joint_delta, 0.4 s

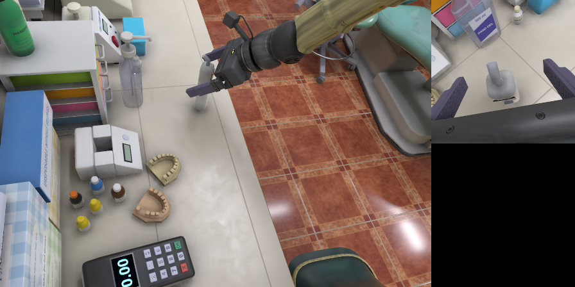R joints -44 60 -2 91 135 22 31, 529 510 925, 33 64 -69, 89 -46 0, 110. Torso joints 760. Camera 17 660 1456, 50 -23 -83, -19 -97 15

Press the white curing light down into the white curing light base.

R499502500496501500500500
